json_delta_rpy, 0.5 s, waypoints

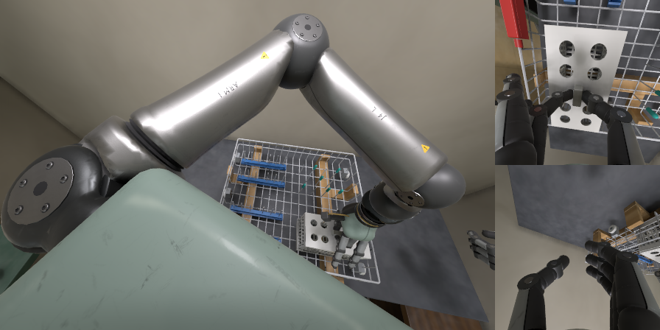R 494 -450 267, 46 45 -77, -81 57 -16, 25, tips 0 -22 145, 23 20 147, 0 21 146, -23 20 147. L 337 -150 195, -9 -2 -100, 92 38 -9, 8, tips 0 14 144, 23 -89 140, 0 -12 146, -23 -82 144. Base. Camera 112 33 733, 45 29 -85, 54 -84 0

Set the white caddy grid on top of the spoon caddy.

{"right": {"position": {"x": 0.3, "y": 0.0, "z": -0.3}, "rotation": {"roll": -0.1, "pitch": -0.1, "yaw": 0.1}, "thumb": {"thumb_x": 0.0, "thumb_y": 0.1, "thumb_z": 0.1}, "index": {"index_x": 0.0, "index_y": 0.8, "index_z": -0.1}, "middle": {"middle_x": 0.0, "middle_y": -0.2, "middle_z": 0.1}, "ring": {"ring_x": 0.0, "ring_y": 0.1, "ring_z": 0.1}}, "left": {"position": {"x": 0.6, "y": 2.8, "z": -4.0}, "rotation": {"roll": -0.3, "pitch": 0.2, "yaw": 0.1}, "grip": 0.00, "thumb": {"thumb_x": 0.0, "thumb_y": -6.1, "thumb_z": -2.6}, "index": {"index_x": 0.0, "index_y": -0.6, "index_z": -0.3}, "middle": {"middle_x": 0.0, "middle_y": 9.4, "middle_z": -4.0}, "ring": {"ring_x": 0.0, "ring_y": 0.1, "ring_z": 0.1}}, "base": {"forward": -0.2, "left": -0.6, "turn_left": 0.0}}
